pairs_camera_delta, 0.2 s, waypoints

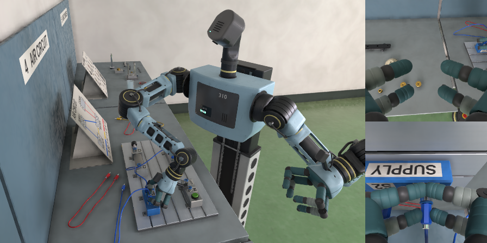R -116 299 989, -57 79 22, 29 45 -85, 0, tips 19 -5 105, 19 5 105, -19 11 106, -19 -11 105. L 255 192 657, -87 50 4, -22 -45 86, 30, tips 19 23 109, 19 -23 109, -19 -23 109, -19 23 109. Base. Camera 1586, 4 -89 -45

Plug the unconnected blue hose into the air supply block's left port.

R: position x=+0 y=-3 z=-1 rotation rx=+0.4 ry=+0.0 rz=-0.2 thumb thumb_x=+0 thumb_y=+8 thumb_z=-6 index index_x=+0 index_y=-12 index_z=-10 middle middle_x=+0 middle_y=-16 middle_z=-11 ring ring_x=+0 ring_y=+15 ring_z=-10 | L: position x=-2 y=+2 z=-2 rotation rx=+0.2 ry=+0.0 rz=+0.0 thumb thumb_x=+0 thumb_y=+0 thumb_z=+0 index index_x=+0 index_y=+0 index_z=+0 middle middle_x=+0 middle_y=+0 middle_z=+0 ring ring_x=+0 ring_y=+0 ring_z=+0
